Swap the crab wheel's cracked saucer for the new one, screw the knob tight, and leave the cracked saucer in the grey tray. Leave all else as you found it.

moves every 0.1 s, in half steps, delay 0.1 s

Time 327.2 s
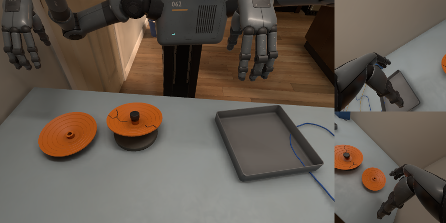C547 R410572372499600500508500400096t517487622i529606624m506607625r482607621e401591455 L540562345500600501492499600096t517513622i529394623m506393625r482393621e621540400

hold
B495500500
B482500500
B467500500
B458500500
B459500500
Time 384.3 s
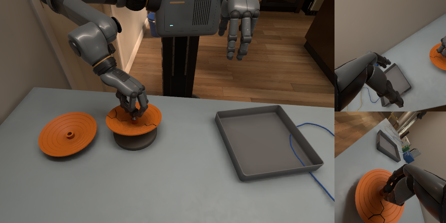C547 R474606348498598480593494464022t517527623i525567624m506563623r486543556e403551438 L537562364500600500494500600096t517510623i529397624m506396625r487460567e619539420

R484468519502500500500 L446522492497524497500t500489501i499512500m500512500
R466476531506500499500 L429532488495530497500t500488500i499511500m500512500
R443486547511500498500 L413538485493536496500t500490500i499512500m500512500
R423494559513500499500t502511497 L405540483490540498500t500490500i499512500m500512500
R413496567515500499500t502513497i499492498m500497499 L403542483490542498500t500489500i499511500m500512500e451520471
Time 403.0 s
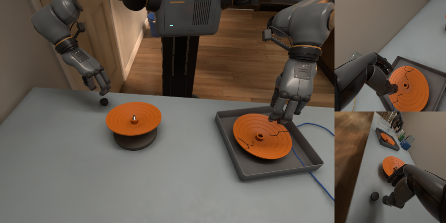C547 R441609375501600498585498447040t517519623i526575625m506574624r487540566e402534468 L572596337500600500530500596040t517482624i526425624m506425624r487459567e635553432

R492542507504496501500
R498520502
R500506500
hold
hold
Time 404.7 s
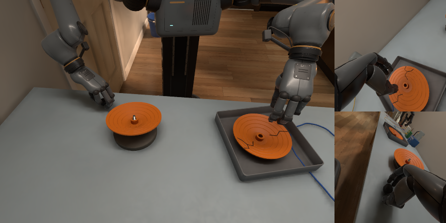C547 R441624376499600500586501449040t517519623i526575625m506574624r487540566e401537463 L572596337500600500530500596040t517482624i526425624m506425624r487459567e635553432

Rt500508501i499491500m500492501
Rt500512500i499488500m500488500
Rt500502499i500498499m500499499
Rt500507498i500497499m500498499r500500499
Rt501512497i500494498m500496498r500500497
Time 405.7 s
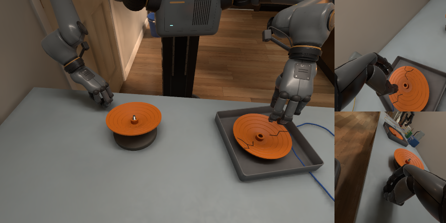C547 R441624376499600500586501449022t517528623i525567625m506565624r487540561e401537463 L572596337500600500530500596040t517482624i526425624m506425624r487459567e635553432

Rr500500497
hold
R500496500
R500480500r500501499
R500460500498500500500
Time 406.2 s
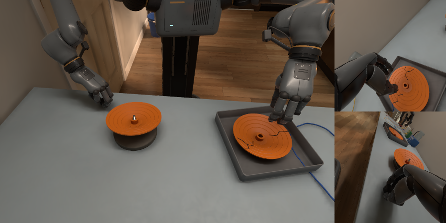C547 R441622376499600500586501449022t517528623i525567625m506565624r487540558e401536464 L572596337500600500530500596040t517482624i526425624m506425624r487459567e635553432

R500434500496500499500
R502412498494498501500t502509498r500501499
R520406486494498501500
R538414469494498501500t502511498i499492498m500496499r500501499
R560444450494498501500t501509498i499493498m500497499r500501499
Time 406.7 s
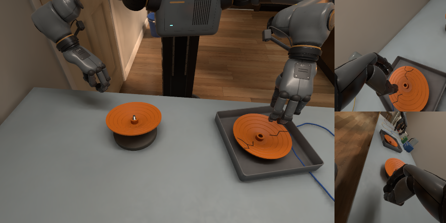C547 R445601373499600495586498450022t517528623i525567625m506565624r487542557e402533468 L572596337500600500530500596040t517482624i526425624m506425624r487459567e635553432

R578474435494498499500
R585494429494500499500t501510497
R585500431492500500500t502512497i499492498m500496499
R580504436489498502500t502514496m500495498e503544421
R570508444487498501500i499491497e509536432
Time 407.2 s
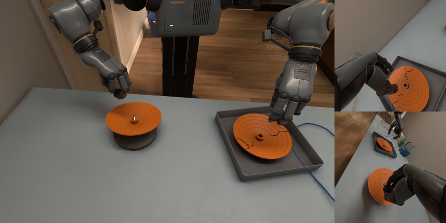C547 R466597355499599489587496451021t517528623i525567625m506565624r486543556e401545447 L572596337500600500530500596040t517482624i526425624m506425624r487459567e635553432

R548516459484496500500e507522461
R525522479484496500500
R510514492
R502506500496500499500t501512497i499493498m500497499
Rt501509498i499494499m500498499
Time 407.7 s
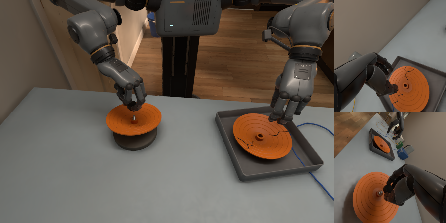C547 R473601349499598479588491453021t517528623i525567624m506564624r486543556e402548442 L572596337500600500530500596040t517482624i526425624m506425624r487459567e635553432

hold
Rm500497499
hold
hold
R500510500
R500518500498500502500
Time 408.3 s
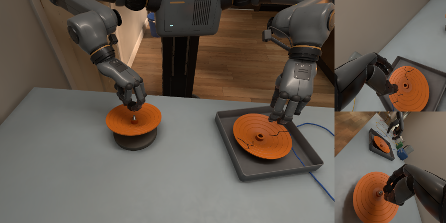C547 R473601349499598479588491453022t517528623i525567625m506565624r486543556e402548442 L572596337500600500530500596040t517482624i526425624m506425624r487459567e635553432

R500522500
R500520498
R501516496
R499512496
R500510498
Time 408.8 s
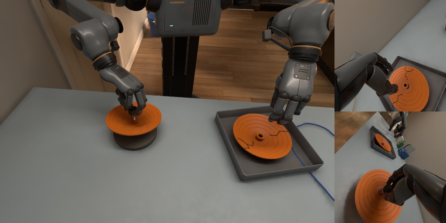C547 R473606348498598478588491453022t517528623i525567625m506565624r486543556e402550441 L572596337500600500530500596040t517482624i526425624m506425624r487459567e635553432

R500508500
R500508500
R500512498t502511498i499492498m500496499
R500514498502500500500t502512497m500495498
R498516498t503514496i499491498
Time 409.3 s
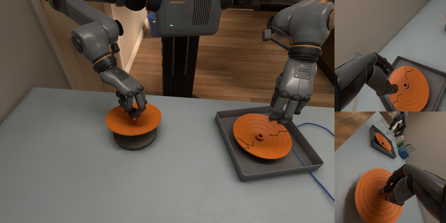C547 R473607348498597478588491453022t517527623i525567624m506564624r486543556e402550440 L572596337500600500530500596040t517482624i526425624m506425624r487459567e635553432

Rt503515496i499492498
hold
hold
R500506502
R499498504
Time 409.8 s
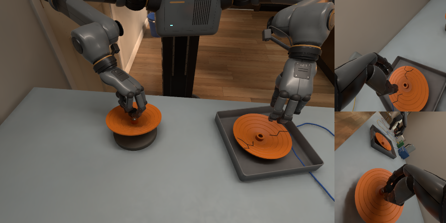C547 R473607348498597478588491453021t517527623i525566624m506564623r486543556e402550441 L572596337500600500530500596040t517482624i526425624m506425624r487459567e635553432

R502496502
R504496501
R504498501t501510498i499494499m500498500
hold
R500504500t501509498
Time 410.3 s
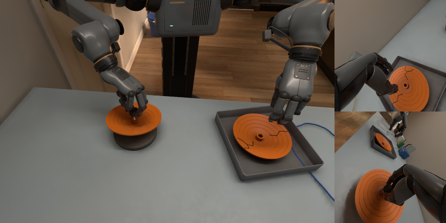C547 R474607348498598479588492453022t517528623i525567625m506565624r486543556e402550440 L572596337500600500530500596040t517482624i526425624m506425624r487459567e635553432

R500506498i499493498m500497499
R500508498
R500508500
R498508500
R500506500t501510498
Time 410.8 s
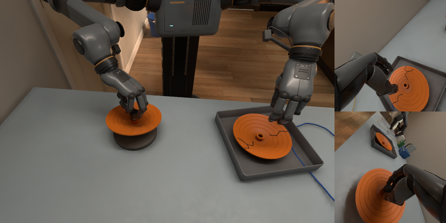C547 R474608348498598479588491453022t517528623i525567625m506565624r486543556e402551440 L572596337500600500530500596040t517482624i526425624m506425624r487459567e635553432

R500506500t501512497i499492498m500496498
Rt502513497
Rt502514496i499491497m500495498
hold
R498506500500502500500t502516496
R498506500501516496500m500495498
R498506500501532494500i499490497
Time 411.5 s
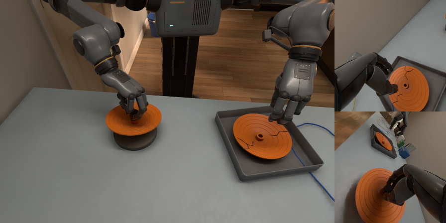C547 R474609348498598478587491451021t517528623i525567624m506564623r486543556e402551441 L572596337500600500530500596040t517482624i526425624m506425624r487459567e635553432

R498506502500548490500
R500504502501560488500
R500504502499568485500e492530510
R502504502500580484500e492558498
R500502502498596479500
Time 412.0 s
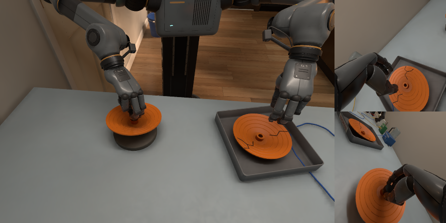C547 R473609348497598479550483415021t516528623i525567624m506565623r486543556e400557443 L572596337500600500530500596040t517482624i526425624m506425624r487459567e635553432

R500500502497606477500
R500498502497610477500
R500496502497606479500
R500494502496598481500e555554420
R500494502496568489500
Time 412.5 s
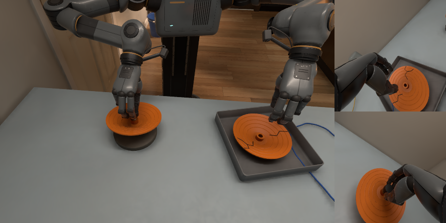C547 R473609349499598479456481412021t517528623i525567624m506565623r486543556e409575427 L572596337500600500530500596040t517482624i526425624m506425624r487459567e635553432

R500494502498528498500
Rt503517495i499490498m500494498
hold
R498494502500500500500t503515496i499491498m500495498
R498496502500498500500t501507498i500496499m500498499
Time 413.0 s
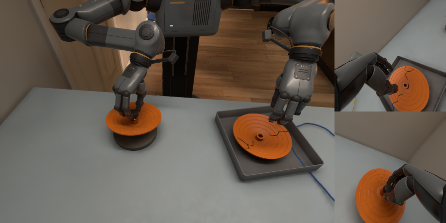C547 R473609349498598479438482424021t517528624i525567625m506564623r486543556e411576424 L572596337500600500530500596040t517482624i526425624m506425624r487459567e635553432

R496500499500494502500t499500500i500500499m500501500
R496500499499482504500t499499500i500501500
R498500502501468506500t499499500i500502500m500502500
R498502502501442513500t500499500i500503500m500503500
R498502500502412519500t500497500i500504500m500505500e451436575
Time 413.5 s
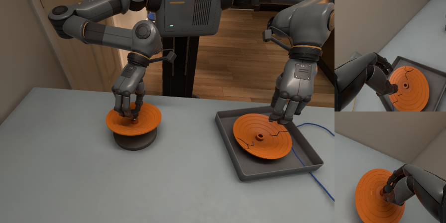C547 R473608349498598479453480414026t517525624i526569624m506566623r486543556e407572430 L572596337500600500530500596040t517482624i526425624m506425624r487459567e635553432

R498502500503394521500t500492500i501507500m500508501r500498505
R500500502503388521500i500505500m500507501r500499505
R502502502502398519500t500496500m500505501r500499505
R500498498500414516500r500499506
R498498498499424514500
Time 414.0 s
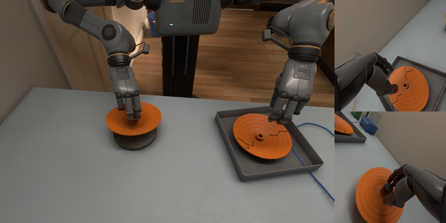C547 R473609348497598480543483411041t517518624i526576624m506575624r487541562e400556444 L572596337500600500530500595040t517482624i526425624m506425624r487459567e635553432

R498498498499428512500r500500504
R498498498501430515500r500500502
R502498498501428515500
R502500498502422517500
R504500501502410519500e526524440
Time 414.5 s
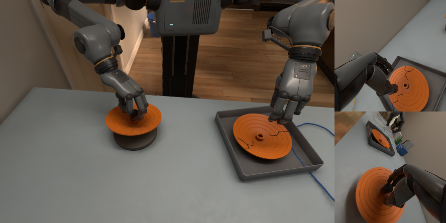C547 R473609348498598479591493459041t517518624i526576624m506575625r487540567e402555438 L572596337500600500530500596040t517482624i526425624m506425624r487459567e635553432

R503500503503400521500
R504498501503392523500
R504500501503390525500
R502500500503390525500e563516418
R500500502503398523500e563498430
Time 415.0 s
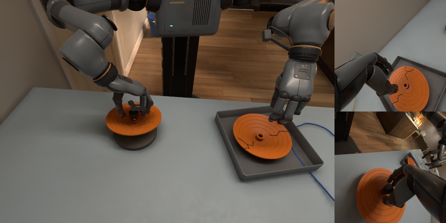C547 R474609348499598478586512550041t517518624i526576624m506575625r487540567e415562417 L572596337500600500530500596040t517482624i526425624m506425624r487459567e635553432

R500500502502416521500
R500502502500444516500
R498502502502472509500
hold
R498500500
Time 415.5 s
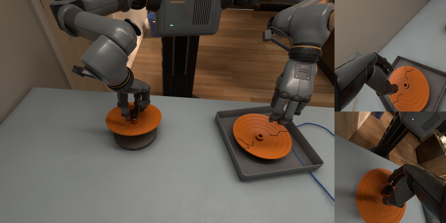C547 R474609348499598479544519588041t517518624i526576624m506575625r487540567e423562410 L572596337500600500530500596040t517482624i526425624m506425624r487459567e635553432

hold
Rt500506500i500496500m500495500
R500500502498502500500t500512500i499490500m500489500
R500500502498506500500t500513500i499489500m500488500
R500500502500508498500t500502500i499495501m500499500
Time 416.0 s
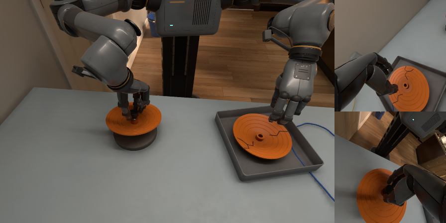C547 R474609348498598479546520586024t517526624i525567625m506567625r487540567e422562410 L572596337500600500530500596040t517482624i526425624m506425624r487459567e635553432

R500500500500512498500t501504498i500501499m500499498r500500499
R500500500499520496500t502512496i500499498m500496497r500500497
R500500500498540491500t502513496i500498498e474494523 Le500502500
R500500500498574483500t501511498r500500497
R500500502499600477500t501511498i500496500m500494499r500500497
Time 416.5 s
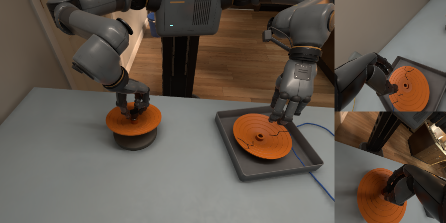C547 R474609348498598478574516565023t517528623i525567624m506567624r487540564e417561416 L572596337500600500530500596040t517482624i526425624m506425624r487459567e635553432

R500502502497608475500r500500497e438478576
R498502500497608475500t501512497i500494499m500493498r500500497
R498502500497606477500t501514496m500492498r500500497
R497504497497602477500t501515495i499493498m500491497
R497504497498588479500r500501498
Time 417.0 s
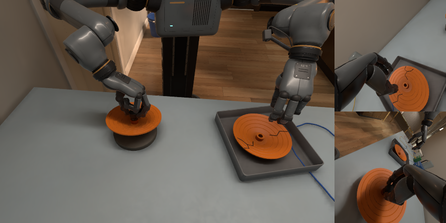C547 R474609348497598479596497473022t517529623i525567624m506567624r487540559e403554436 L572596337500600500530500596040t517482624i526425624m506425624r487459567e635554432

R497502497498574483500r500501498
R497504497499570485500i499492498
R496502499499568485500
R496502499499568485500m500492497r500502499
R496504499499572485500
